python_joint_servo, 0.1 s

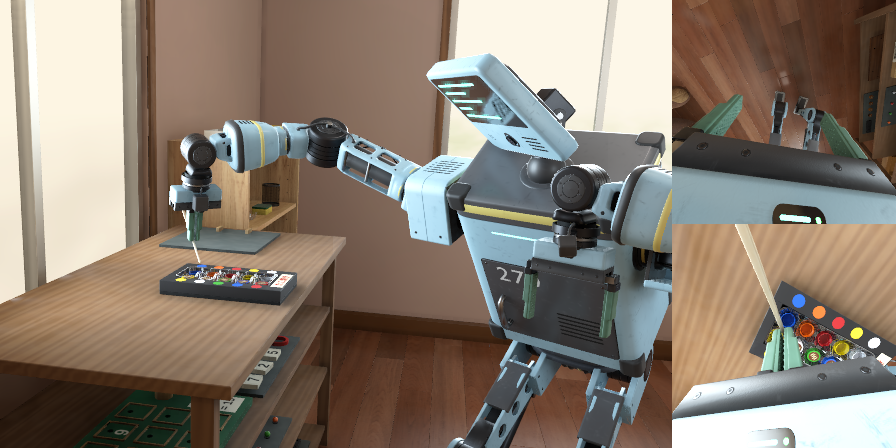R joints 18 115 -1 64 110 -82 85, 416 -743 123, -7 -18 -98, -95 32 1, 4. L joints 135 40 -77 131 -73 100 -87, 373 144 132, 1 1 -100, 0 -100 -1, 110. Torso joints 254. Base. Camera 1349 484 453, -75 -63 -19, -65 76 4
right.servo_j([0.308, 2.000, -0.025, 1.108, 1.913, -1.431, 1.492])
right.gripper.move(0.004)
left.servo_j([2.363, 0.704, -1.345, 2.283, -1.267, 1.741, -1.523])
left.gripper.move(0.110)
torso.move(0.254)
base.move(0.000, 0.000, 0.000)

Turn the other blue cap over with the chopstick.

right.servo_j([0.368, 1.961, -0.015, 1.150, 1.862, -1.414, 1.210])
right.gripper.move(0.000)
left.servo_j([2.362, 0.704, -1.346, 2.283, -1.268, 1.741, -1.523])
